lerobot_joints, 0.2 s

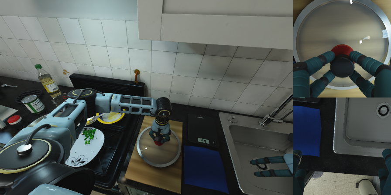R joints 57 58 -56 106 72 -89 106, 499 -259 194, 16 8 -98, 43 -90 -1, 112, tips 18 -71 128, 19 71 128, -19 71 129, -19 -71 128. L joints 65 46 -84 104 -109 83 162, 448 175 92, 0 0 -100, -25 97 0, 22, tips 19 19 131, 19 -19 131, -19 -19 131, -19 20 131. Torso joints 864. Base. Head 33 41. Camera 125 46 667, 63 41 -66, 54 -84 0
{"right_j1.pos": 57.1, "right_j2.pos": 58.0, "right_j3.pos": -56.1, "right_j4.pos": 105.8, "right_j5.pos": 72.5, "right_j6.pos": -89.4, "right_j7.pos": 106.1, "right_grip.pos": 100, "right_thumb_x.pos": 18.5, "right_thumb_y.pos": -70.9, "right_thumb_z.pos": 128.2, "right_index_x.pos": 18.6, "right_index_y.pos": 71.4, "right_index_z.pos": 128.0, "right_middle_x.pos": -18.6, "right_middle_y.pos": 70.7, "right_middle_z.pos": 128.7, "right_ring_x.pos": -18.6, "right_ring_y.pos": -71.2, "right_ring_z.pos": 128.5, "left_j1.pos": 65.4, "left_j2.pos": 46.3, "left_j3.pos": -83.8, "left_j4.pos": 103.6, "left_j5.pos": -109.2, "left_j6.pos": 82.6, "left_j7.pos": 162.2, "left_grip.pos": 20, "left_thumb_x.pos": 19.0, "left_thumb_y.pos": 19.1, "left_thumb_z.pos": 131.2, "left_index_x.pos": 18.6, "left_index_y.pos": -19.5, "left_index_z.pos": 130.8, "left_middle_x.pos": -18.6, "left_middle_y.pos": -19.1, "left_middle_z.pos": 131.0, "left_ring_x.pos": -18.6, "left_ring_y.pos": 19.6, "left_ring_z.pos": 131.4, "t1.pos": 864.2, "forward.pos": 0.0, "left.pos": 0.0, "turn_left.pos": 0.0, "pan.pos": 33.0, "tilt.pos": 40.9}

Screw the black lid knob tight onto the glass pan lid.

{"right_j1.pos": 57.1, "right_j2.pos": 58.0, "right_j3.pos": -56.1, "right_j4.pos": 105.8, "right_j5.pos": 72.5, "right_j6.pos": -89.3, "right_j7.pos": 106.1, "right_grip.pos": 100, "right_thumb_x.pos": 18.9, "right_thumb_y.pos": -71.3, "right_thumb_z.pos": 128.1, "right_index_x.pos": 18.6, "right_index_y.pos": 71.4, "right_index_z.pos": 128.1, "right_middle_x.pos": -18.6, "right_middle_y.pos": 71.0, "right_middle_z.pos": 128.5, "right_ring_x.pos": -18.6, "right_ring_y.pos": -71.0, "right_ring_z.pos": 128.2, "left_j1.pos": 65.4, "left_j2.pos": 46.3, "left_j3.pos": -83.8, "left_j4.pos": 103.7, "left_j5.pos": -109.2, "left_j6.pos": 82.6, "left_j7.pos": 162.1, "left_grip.pos": 2, "left_thumb_x.pos": 19.0, "left_thumb_y.pos": 12.8, "left_thumb_z.pos": 128.5, "left_index_x.pos": 18.6, "left_index_y.pos": -9.8, "left_index_z.pos": 127.2, "left_middle_x.pos": -18.6, "left_middle_y.pos": -9.4, "left_middle_z.pos": 127.3, "left_ring_x.pos": -18.6, "left_ring_y.pos": 8.6, "left_ring_z.pos": 127.1, "t1.pos": 864.2, "forward.pos": 0.0, "left.pos": 0.0, "turn_left.pos": 0.0, "pan.pos": 32.9, "tilt.pos": 40.9}
